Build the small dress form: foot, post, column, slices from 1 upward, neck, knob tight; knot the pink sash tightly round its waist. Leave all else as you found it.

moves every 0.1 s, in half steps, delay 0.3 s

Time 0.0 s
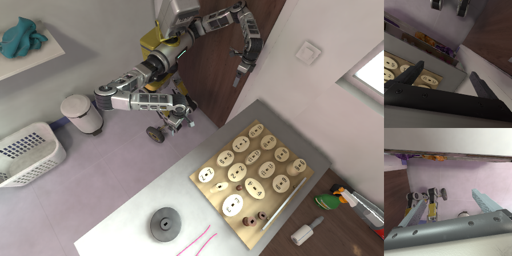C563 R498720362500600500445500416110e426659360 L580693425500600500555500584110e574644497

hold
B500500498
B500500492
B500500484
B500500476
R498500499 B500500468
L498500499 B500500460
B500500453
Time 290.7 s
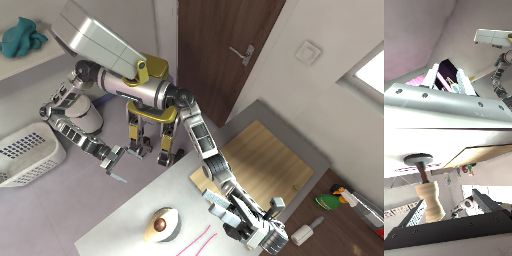C563 R451713301588521458543500590110e345706368 L515614257415457530488571569044e535673296

L524670470557486450500
L530648486549488458500
L530622498541490465500
L528594503532492472500
L522564505523494481500
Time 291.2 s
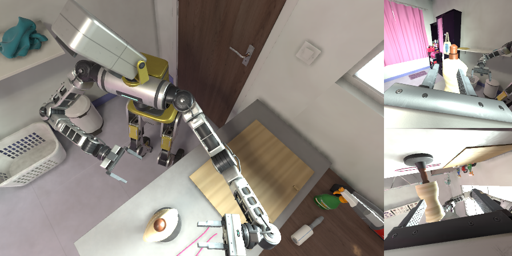C563 R451713301588521458543500590110e345706368 L518668241400503500501517599044e548683306

L513536505513498488500
L505514503
hold
L500500500
hold
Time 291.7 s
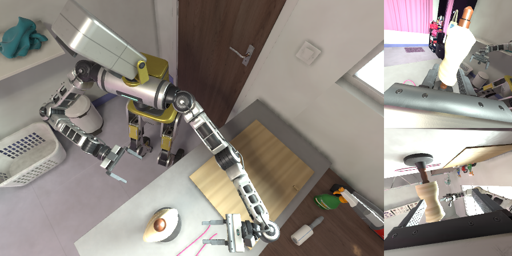C563 R451713301588521458543500590110e345706368 L523683241402519498498498600044e551684309

hold
hold
L498498499
hold
L498500499
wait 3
L499506497502498496500
L496522491509494487500
L495546484517488475500
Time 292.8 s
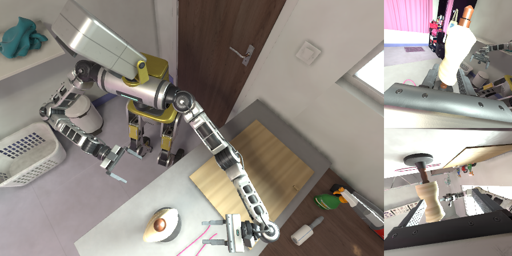C563 R451713301588521458543500590110e345706368 L523683241402519498498498600044e551684308

L498572477524484463500e510492507
L507594474528478449500e512488506
L518610473530472441500e512492508
L532622478528470436500e511494510
L547624483523470433500e512494511
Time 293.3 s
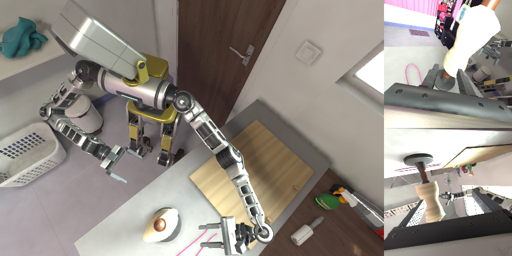C563 R451713301588521458543500590110e345706368 L522696237409541493486486598044e552684309

L559616490516472434500e513494514
L563602496509476439500e514494512
L561584500504482448500e512496513
L551564501500488460500e509498509
L538542504499492470500e508498506
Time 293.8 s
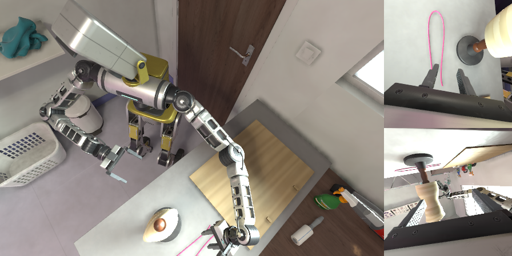C563 R451713301588520458543500590110e345706368 L535730233456589487449487585044e556682312

L521522502500496482500e503500504
L509508500e500498500
L500502500
hold
hold
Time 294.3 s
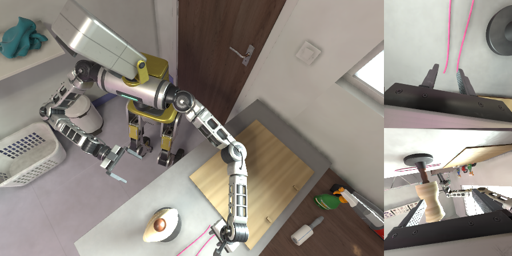C563 R451713301588521458543500590110e345706368 L544740233479597485441500581044e557681313

L498522499500498500491
L497544496500498500481
L496558495
L496560495
L496552498
L500538500
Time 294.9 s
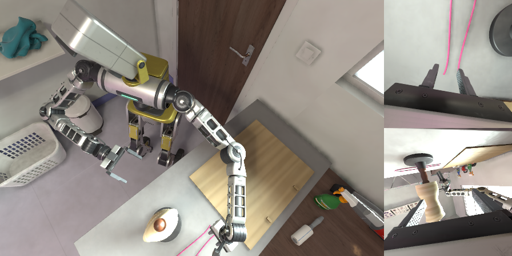C563 R451713301588521458543500590110e345706368 L543746233479597485441500580044e555684312

L502520501
hold
hold
L498498499500500500475
hold
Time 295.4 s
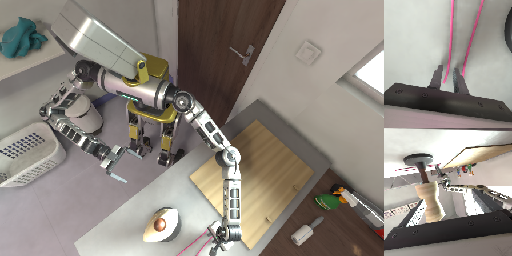C563 R451713301588521458543500590110e345706368 L543757232479597485441500581025e552688311

L500500500
hold
hold
L500500500
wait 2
L500478500
L500452500
L499422502
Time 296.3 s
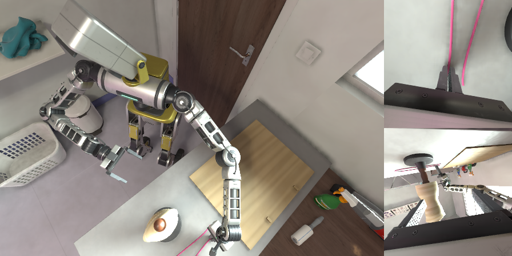C563 R451713301588521458543500590110e345706368 L543757232479597485441500581005e552688311

L499400506499500502500
L497388519496500507500
L494386533495500511500
L491388545494500515500
L489390548494500517500
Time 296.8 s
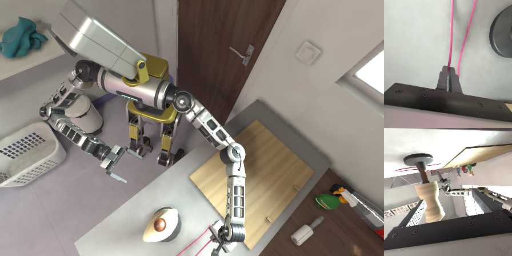C563 R451713301588520458543500590110e345706368 L542738233479596484441500580005e559679315

L490392551494500517500
L489392553494500517500
L487390552494500517500
L482390552493500519500
L477392553492500520500
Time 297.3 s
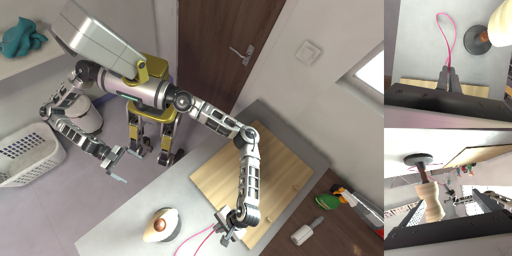C563 R451713301588520458543500590110e345706368 L540711244468592478440498580005e569669327

L472394555492502520500
L465394554493502523500
L461396554494500524500e509488536
L458396555494500524500
L455396553492502525500
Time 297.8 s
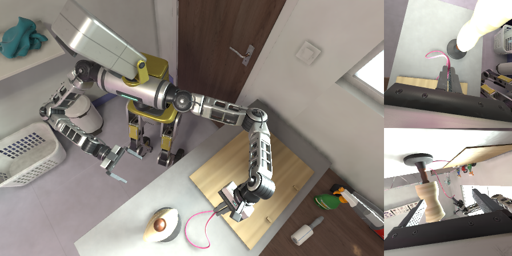C563 R451713301588520458543500590110e345706368 L534679260452582471441494581005e576657344

L450396549493502526500
L446398544495502527500
L443400541495502527500
R503502499 L444402539494502524500
R513508496 L453408530496502521500
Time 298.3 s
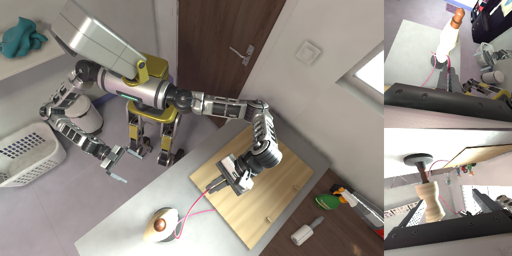C563 R451713301588520458543500590110e345706368 L524653274436569467443487581005e577656349

R530520490500502500495 L464418522496502516500
R552534482500504500500 L476428512498502513500
R569542479500504500493 L485436508498500508500
R574546477500504500500 L491444504
R572544478502504501500 L494452504499500502500
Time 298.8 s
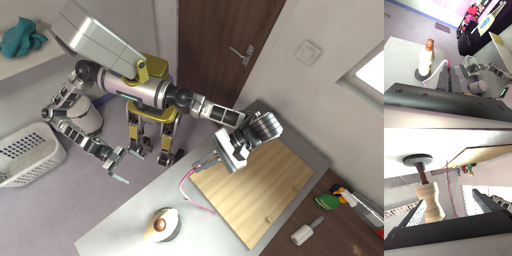C563 R455716300588520457544500590105e351711365 L510626283422553465448479583005e569662326

R558536483502504501500 L495456502e475466474
R540526487 L497460501e484464487
R519514494 L499460502e488464494
R505504498500500500497 L500460500e488464496
R500500500500500500497 L500460500e489464499
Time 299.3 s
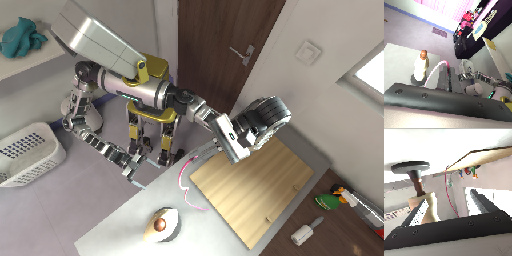C563 R472726295587521455546500589102e367721362 L508613284421550465449478583005e561656316

L500460500e490464502
L500464500e490466502
L498468499e490470502
L498480499e495482504
Le497492501
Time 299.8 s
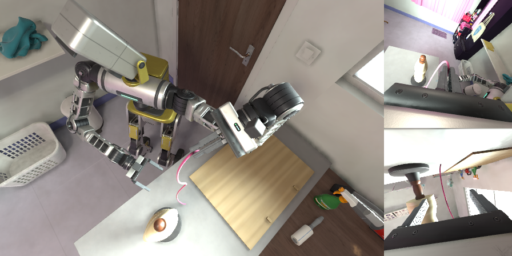C563 R475728294586521454547500588099e369722361 L508602285421550465449478583005e557645315

hold
hold
hold
hold
L503500499
